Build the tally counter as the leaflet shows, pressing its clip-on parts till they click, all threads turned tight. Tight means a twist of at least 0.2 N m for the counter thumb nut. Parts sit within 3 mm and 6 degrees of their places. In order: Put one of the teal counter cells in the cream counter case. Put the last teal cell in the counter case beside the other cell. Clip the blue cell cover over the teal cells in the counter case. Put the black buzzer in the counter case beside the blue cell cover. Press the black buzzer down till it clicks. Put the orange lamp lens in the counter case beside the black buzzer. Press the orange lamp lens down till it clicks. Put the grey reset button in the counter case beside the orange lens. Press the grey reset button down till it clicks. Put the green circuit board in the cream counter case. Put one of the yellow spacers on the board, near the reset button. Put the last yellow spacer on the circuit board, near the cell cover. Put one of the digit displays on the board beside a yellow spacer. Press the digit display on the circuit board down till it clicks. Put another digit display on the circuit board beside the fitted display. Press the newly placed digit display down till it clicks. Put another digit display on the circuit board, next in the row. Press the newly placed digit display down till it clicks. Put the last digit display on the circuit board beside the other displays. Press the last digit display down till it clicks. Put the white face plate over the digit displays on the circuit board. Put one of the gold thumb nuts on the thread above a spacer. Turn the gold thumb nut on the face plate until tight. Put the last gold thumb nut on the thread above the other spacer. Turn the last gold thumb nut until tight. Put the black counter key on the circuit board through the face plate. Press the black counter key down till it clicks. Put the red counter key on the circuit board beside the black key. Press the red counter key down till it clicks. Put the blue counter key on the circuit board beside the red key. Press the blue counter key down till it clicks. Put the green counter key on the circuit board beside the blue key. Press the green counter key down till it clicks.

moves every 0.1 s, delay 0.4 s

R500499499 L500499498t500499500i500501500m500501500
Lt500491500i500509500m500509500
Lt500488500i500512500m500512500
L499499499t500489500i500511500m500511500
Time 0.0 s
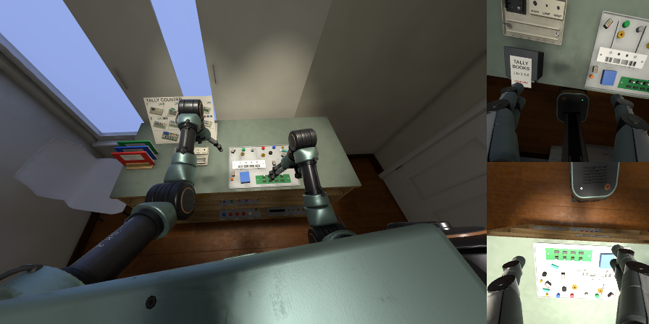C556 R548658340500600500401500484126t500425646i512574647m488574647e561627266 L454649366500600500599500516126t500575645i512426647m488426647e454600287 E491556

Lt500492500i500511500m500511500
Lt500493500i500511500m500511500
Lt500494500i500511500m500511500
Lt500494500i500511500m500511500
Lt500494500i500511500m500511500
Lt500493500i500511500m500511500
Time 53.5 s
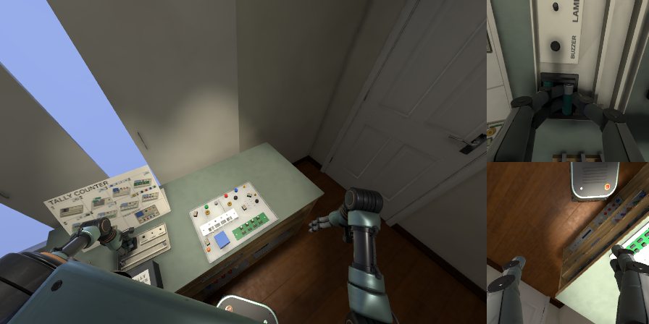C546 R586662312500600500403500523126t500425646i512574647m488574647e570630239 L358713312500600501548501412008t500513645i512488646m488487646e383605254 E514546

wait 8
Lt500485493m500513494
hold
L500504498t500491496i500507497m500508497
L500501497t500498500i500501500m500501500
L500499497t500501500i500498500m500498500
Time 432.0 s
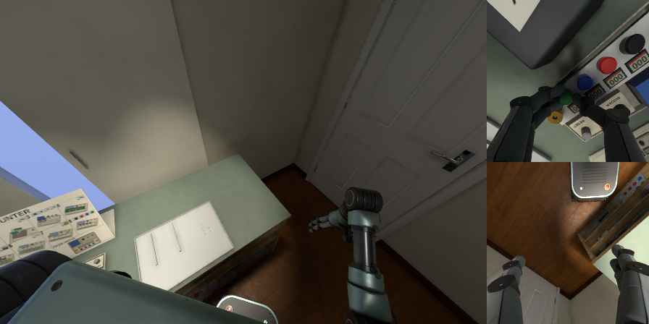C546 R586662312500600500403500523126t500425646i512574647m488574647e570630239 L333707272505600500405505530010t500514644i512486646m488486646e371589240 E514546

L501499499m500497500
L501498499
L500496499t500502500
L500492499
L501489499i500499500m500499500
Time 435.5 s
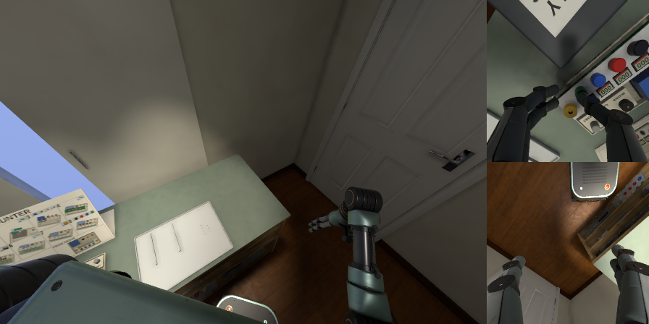C546 R585662312500600500403500523126t500425646i512574647m488574647e569630239 L339703270500600500405500530026t500523647i512479646m488479647e366576240 E514546

L491490508t500502497
L488486512t500493497
L482481518i500499500m500499500
L477478522t500495499
L475477524
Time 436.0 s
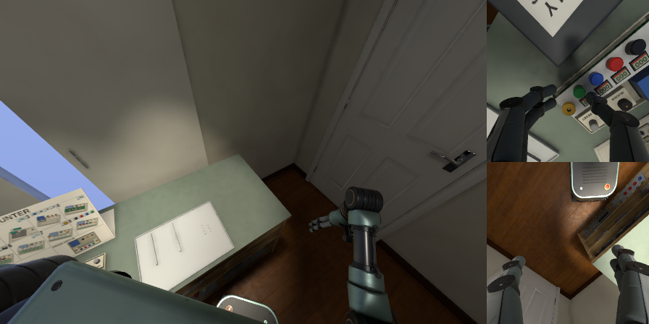C546 R586661312500600500403500523126t500425646i512574647m488574647e571630239 L339701271502600500404502529052t500541648i512472646m488472647e366574242 E514546

L476477523
L478479520
L483483516
L490489509
L494494504
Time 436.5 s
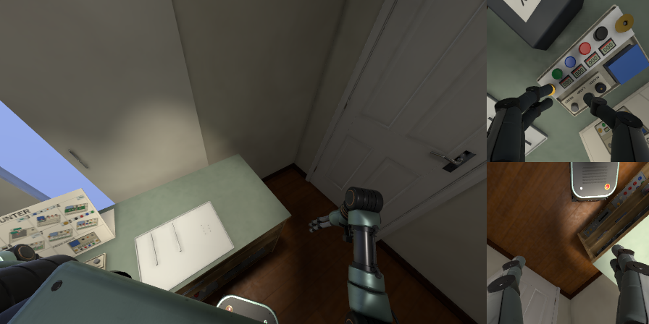C546 R586661312500600500403500523126t500425646i512574647m488574647e571630239 L328692281502600500404502530045t500532646i512470646m488469647e365571250 E514546

L498497501
L500498500
hold
hold
hold
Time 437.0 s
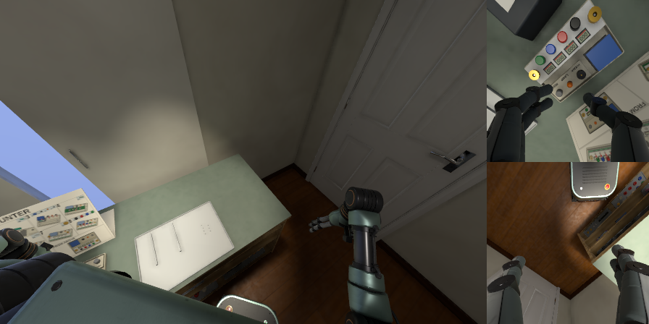C546 R586662312500600500403500523126t500425646i512574647m488574647e571630239 L321686288502600499404502529045t500532646i512470646m488469647e366573252 E514546

hold
hold
hold
hold
hold
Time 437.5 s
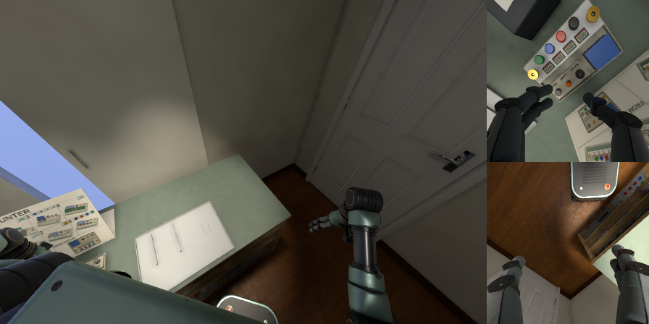C546 R586662312500600500403500523126t500425646i512574647m488574647e571630239 L321686288502600500404502530045t500532646i512470646m488469647e366573252 E514546

hold
hold
hold
hold
hold
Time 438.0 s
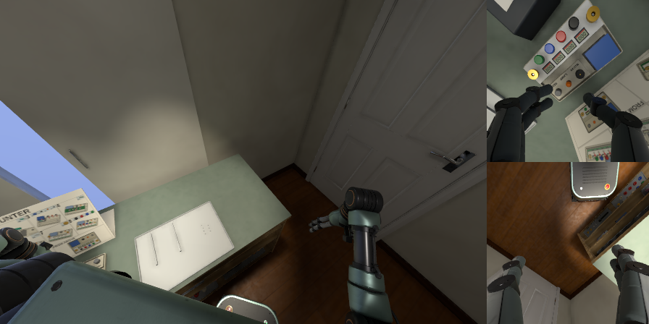C546 R586662312500600500403500523126t500425646i512574647m488574647e571630239 L321686288502600500404502530045t500532646i512470646m488469647e366573252 E514546

done
